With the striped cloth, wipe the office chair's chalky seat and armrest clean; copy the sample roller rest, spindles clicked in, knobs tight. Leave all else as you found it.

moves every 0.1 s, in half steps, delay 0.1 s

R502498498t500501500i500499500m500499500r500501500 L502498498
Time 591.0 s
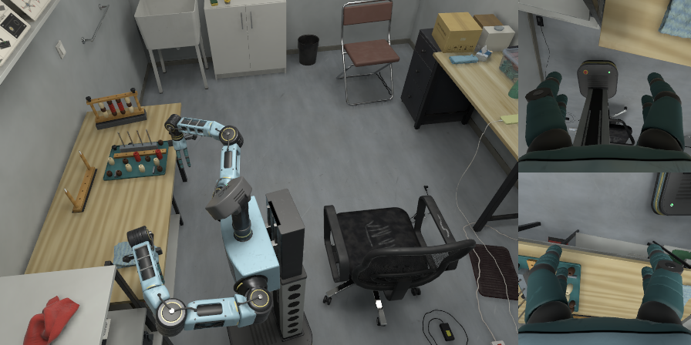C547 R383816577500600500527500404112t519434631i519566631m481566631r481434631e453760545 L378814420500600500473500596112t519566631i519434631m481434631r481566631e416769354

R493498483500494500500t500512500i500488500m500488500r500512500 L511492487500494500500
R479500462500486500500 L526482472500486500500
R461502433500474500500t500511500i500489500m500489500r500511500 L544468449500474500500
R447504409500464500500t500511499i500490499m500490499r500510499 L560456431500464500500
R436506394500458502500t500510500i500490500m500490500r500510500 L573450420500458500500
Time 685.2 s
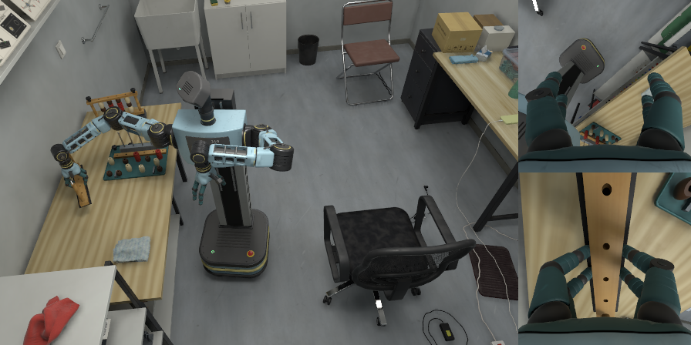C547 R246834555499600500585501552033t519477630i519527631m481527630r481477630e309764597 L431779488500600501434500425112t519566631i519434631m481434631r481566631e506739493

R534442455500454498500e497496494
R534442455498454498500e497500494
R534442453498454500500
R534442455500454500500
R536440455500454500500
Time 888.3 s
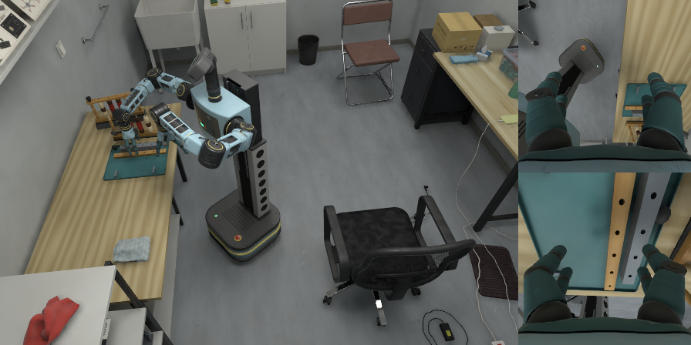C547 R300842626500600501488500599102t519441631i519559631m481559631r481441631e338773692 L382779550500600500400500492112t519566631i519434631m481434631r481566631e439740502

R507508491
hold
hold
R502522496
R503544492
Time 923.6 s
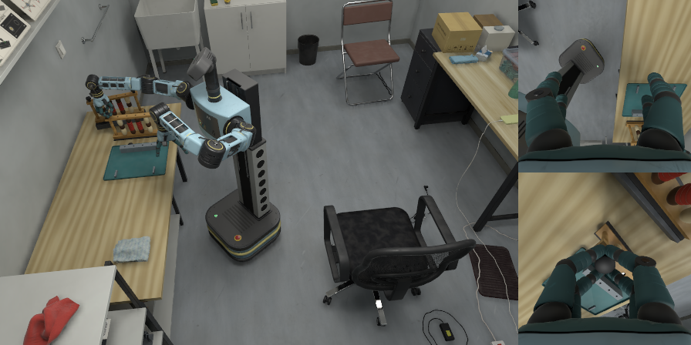C547 R254819677500600500573500568000t519495630i519507631m481510630r481491631e330775680 L382779550500600500400500492112t519566631i519434631m481434631r481566631e439740501

R506496498500628500500
R506496498500626500500
R506496498500626500500
R506496498500628500500
R506496498500628502500
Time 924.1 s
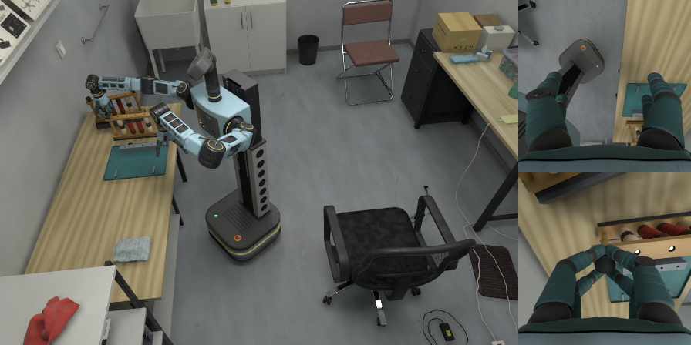C547 R254819677500600500595500468000t519495630i519507631m481510630r481491631e330775680 L382779550500600500400500492112t519566631i519434631m481434631r481566631e439740501

R506496498500628502500
R506496498500628500500e497510490
R504496498498628500500
R504496496498628500500
R504496498500628500500
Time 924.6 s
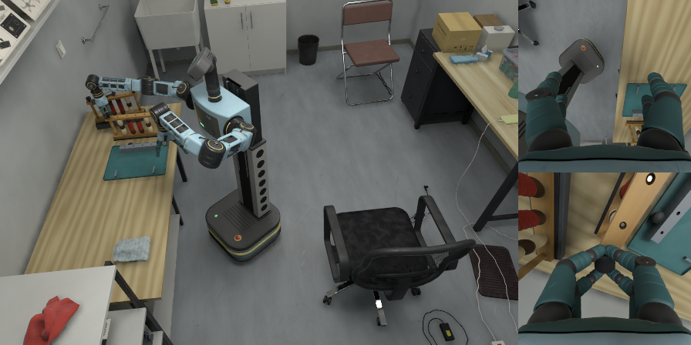C547 R254819677500600500536500407000t519495630i519507631m481510630r481491631e330777679 L382779550500600500400500492112t519566631i519434631m481434631r481566631e439740501

R504496498500628500500
R504496498500628500500
R504496498500628502500
R504496498500628502500
R504496498500626502500
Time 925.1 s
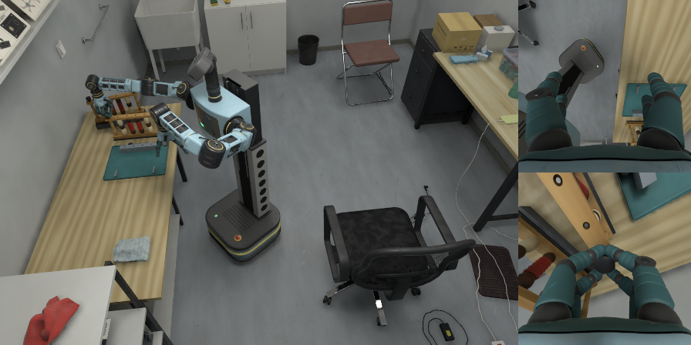C547 R254819677500600500443500418000t519495630i519507631m481510630r481491631e330777679 L382779550500600500400500492112t519566631i519434631m481434631r481566631e439740501

R504496498498620500500
R504496498498584500500
R504496500500544500500
hold
Rt499506497i500490495m500491496r500511495
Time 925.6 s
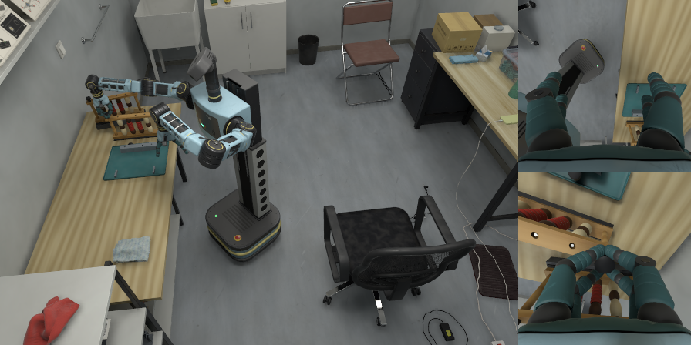C547 R254819677500600500408500462000t519495630i519507631m481510630r481491631e330778678 L382779550500600500400500492112t519566631i519434631m481434631r481566631e439740501

hold
Rr500510495
R504496498500496502500t499502499i500495497m500494498r500506497
R504496498500492502500t499495500i500503499m500501499r500499499
R504496500500476500500t499490501i500509500m500506500r500494500
R504496500500456500500t499489501i500510501m500507501r500493500
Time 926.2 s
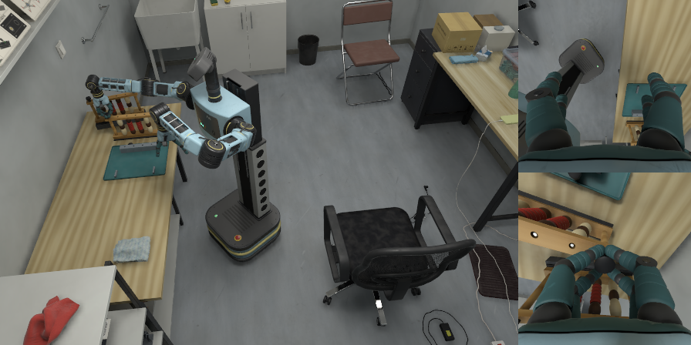C547 R254819677500600500410500457003t519490630i519510630m481512630r481488631e330778679 L382779550500600500400500492112t519566631i519434631m481434631r481566631e439740501

R504496498500424500500t500491501i500509501m500507501r500493501
R504496500500396500500i500505501m500503501r500496501
R504498500500378500500t500499500i500501500r500499500
R504498500500372500500t500501500m500499500
R504498498500370500500i500499500m500499500r500501500
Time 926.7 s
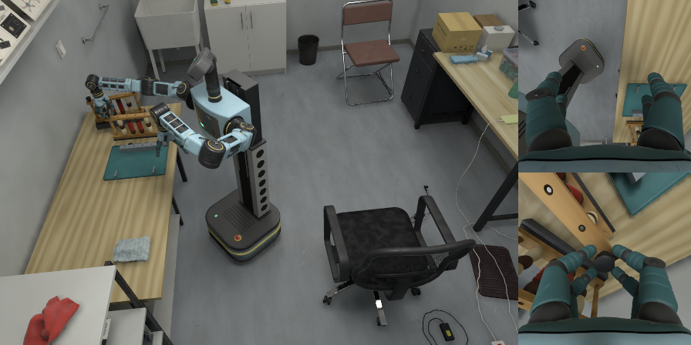C547 R254818677500600500464500407019t519482631i519518631m481517631r481483631e330777679 L382779550500600500400500492112t519566631i519434631m481434631r481566631e439740502

R504498498500370500500
R506498500502372500500
R506498500502372500500
R504498500502370500500
R504498498500370500500
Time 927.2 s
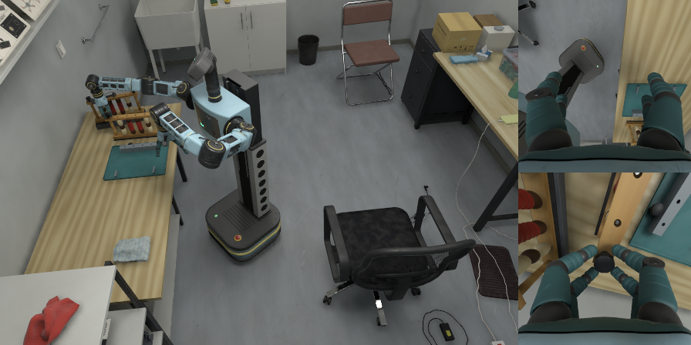C547 R254818677500600500559500419018t519483631i519517631m481517631r481483631e330776680 L382779550500600500400500492112t519566631i519434631m481434631r481566631e439740502

R504498498500370500500
R504498500500370500500
R504498500500370500500
R504498500500372500500
R504498500500372500500
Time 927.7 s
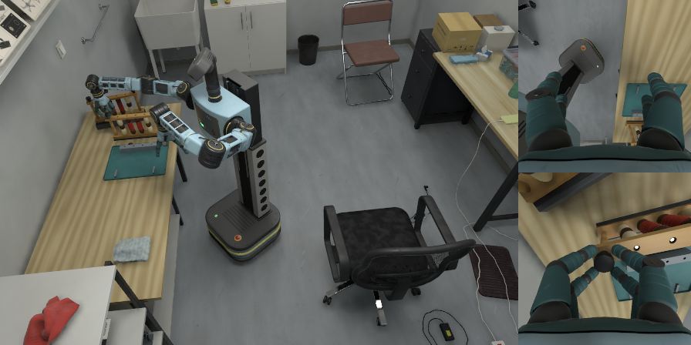C547 R254818677500600500599500515018t519483631i519517631m481516631r481483631e330775680 L382779550500600500400500492112t519566631i519434631m481434631r481566631e439740502

R504496500500370502500
R504498500500370502500
R504498500500370500500
R504498500502372500500
R504498498500370500500
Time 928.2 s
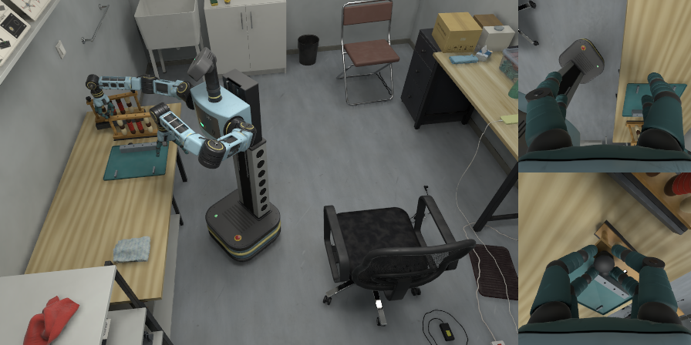C547 R254818677500600500551500586018t519483631i519517631m481516631r481483631e330774681 L382779550500600500400500492112t519566631i519434631m481434631r481566631e439740502

R504496498500370500500
R504498498500370500500
R504498500500372500500
R504498500500372500500
R504498500500370500500
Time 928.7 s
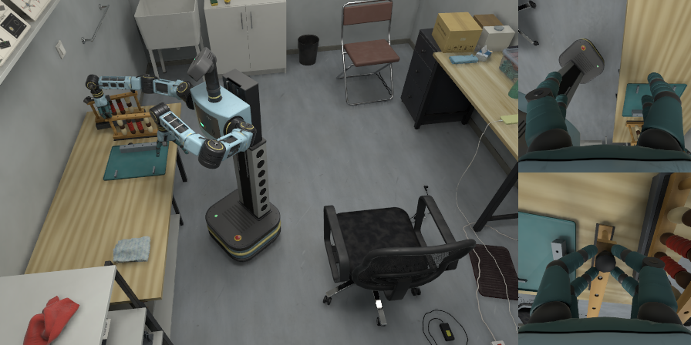C547 R254818677500600500456500590018t519483631i519517631m481516631r481483631e330773681 L382779550500600500400500492112t519566631i519434631m481434631r481566631e439740502

R504498500500370500500
R504498500500370500500
R504498498500378500500
R504496498500414500500
hold
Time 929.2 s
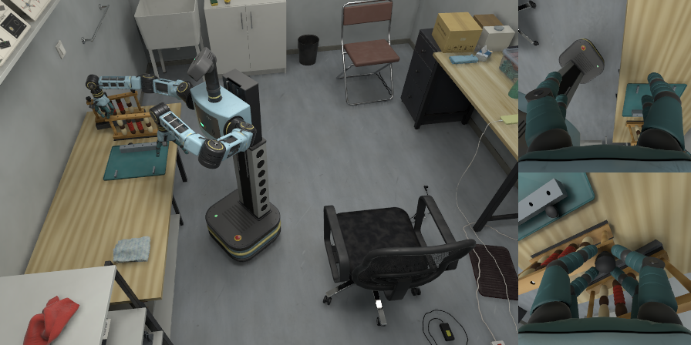C547 R254818676500600500402500520018t519483631i519517631m481516631r481483631e331773681 L382779550500600500400500492112t519566631i519434631m481434631r481566631e439740502

R504498500
hold
hold
R504498500500504500500t500505500i500495500m500495500r500505500
R504498500500506500500
R504498500500510500500t500505500i500495500m500495500r500506500
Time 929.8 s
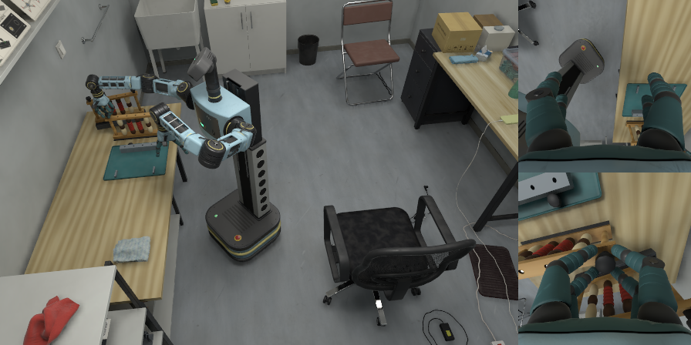C547 R254818677500600500401500515013t519485631i519515631m481515631r481485631e331773681 L382779550500600500400500492112t519566631i519434631m481434631r481566631e439740502

R504498498500516502500t500505500i500495500r500506500
R504496498500534502500t500505500i500494500m500500499r500506500
R504496500500554500500t500505500i500494500r500506500
R504498500500584500500t500506499i500493499r500506499
R502498500500606500500t500503499i500495498m500495499r500505498
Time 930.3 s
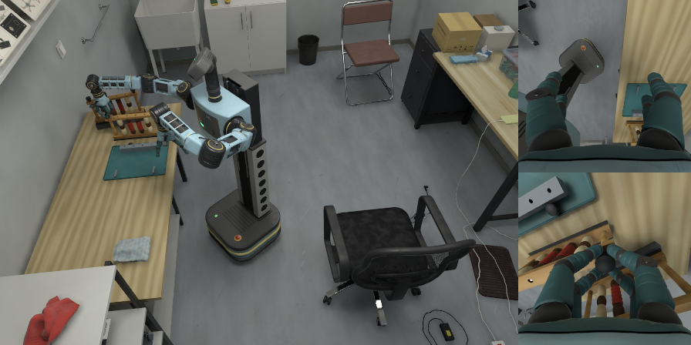C547 R254818677500600500408500539003t519491632i519510632m481514631r481491632e331773681 L382779550500600500400500492112t519566631i519434631m481434631r481566631e439740501

R502498500500620502500t500506496i500489494m500488496r500511494
R504498500500626502500t500510494i500483491m500483493r500517491
R504498500500628502500i500483491m500484493r500518491
R504496498500628500500t499509496e497508490
R504496498498628500500
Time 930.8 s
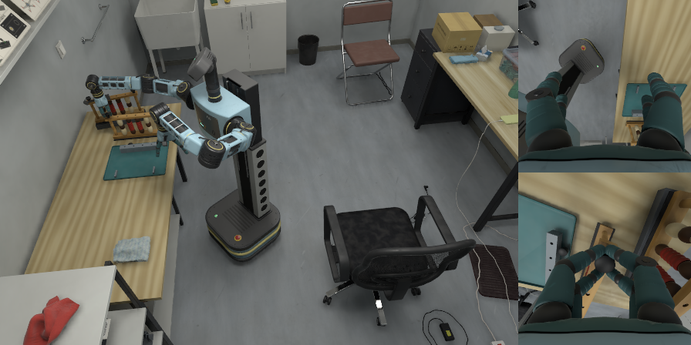C547 R254819677500600500475500597000t519494630i519508631m481509630r481492631e330774681 L382779550500600500400500492112t519566631i519434631m481434631r481566631e439740501

R506496498500628502500
R506496500500628502500
R506496500500626500500
R506496500500626500500
R506496498500628500500
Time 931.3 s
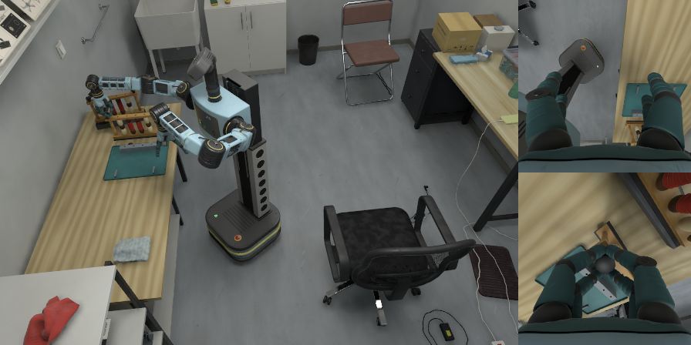C547 R254819677500600500566500575000t519494630i519508631m481509630r481493631e330775680 L382779550500600500400500492112t519566631i519434631m481434631r481566631e439740501

R506496498500628500500
R506496498500628500500
R506496498500628500500
R506496498500628500500
R506496498500628502500
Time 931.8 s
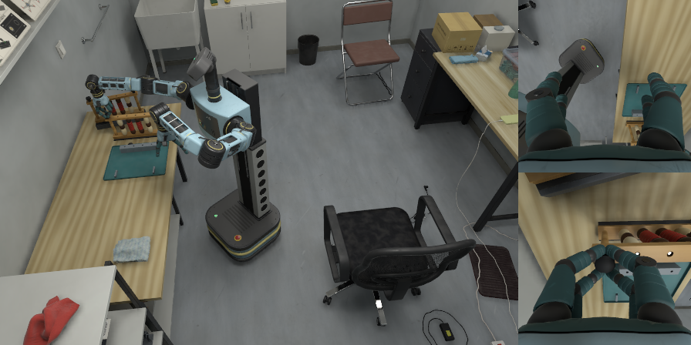C547 R254819677500600500597500477000t519494630i519508631m481509630r481493631e330775680 L382779550500600500400500492112t519566631i519434631m481434631r481566631e439740501

R506496498500626502500
R506496498500626500500
R506496498500628500500e493510487
R506496498498628500500
R506496498498628500500
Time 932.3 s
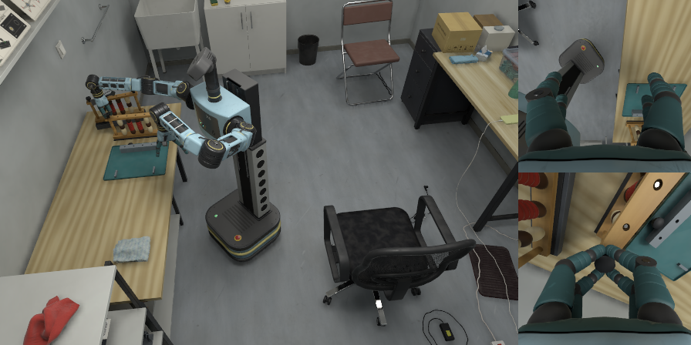C547 R254819677500600500545500411000t519494630i519508631m481509630r481493631e330777680 L382779550500600500400500492112t519566631i519434631m481434631r481566631e439740501

R506496498500628500500
R504496498500628500500
R504496498500628500500
R504496498500626502500
R504496498500626502500
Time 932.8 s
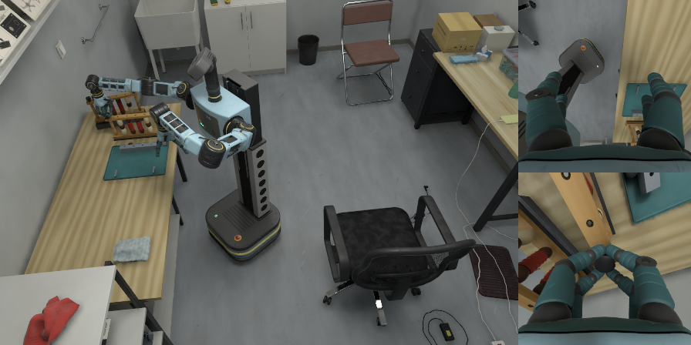C547 R254819677500600500451500413000t519494630i519508631m481509630r481493631e330777679 L382779550500600500400500492112t519566631i519434631m481434631r481566631e439740501

R504496498500620500500
R504494498498584500500
R504494498498544500500
hold
hold
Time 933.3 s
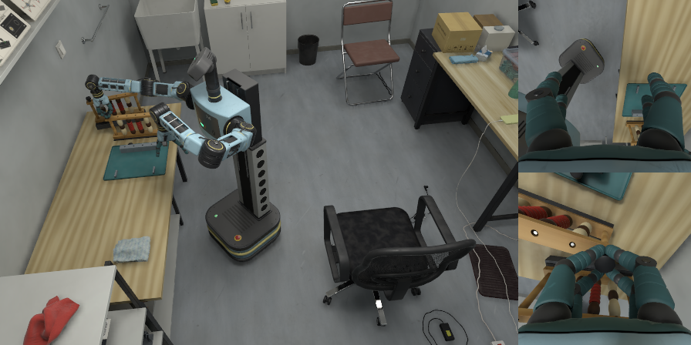C547 R254819677500600500408500461000t519494630i519508631m481509630r481493631e330778678 L382779550500600500400500492112t519566631i519434631m481434631r481566631e439740501

hold
R504496498500496502500
R504496498500490502500t499504498i500490495m500492496r500511494
R504494498500474502500t499495500i500500498m500501499r500499498
R504494498500454500500t499490501i500508500m500507501r500492499
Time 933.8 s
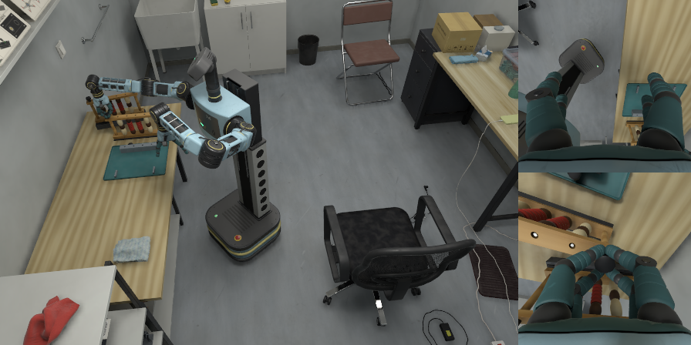C547 R254819677500600500409500459000t519494630i519508631m481509630r481492631e330778679 L382779550500600500400500492112t519566631i519434631m481434631r481566631e439740501

R504494498500424500500t499489501i500509500m500508501r500492499
R506496500500396500500t499490502i500509501m500508502r500493500
R506498500502378500500t500496501i500505501m500504501r500495500
R506498500502372500500t500499500i500501500m500501500r500498500
R504498500500372500500t500501500r500501500
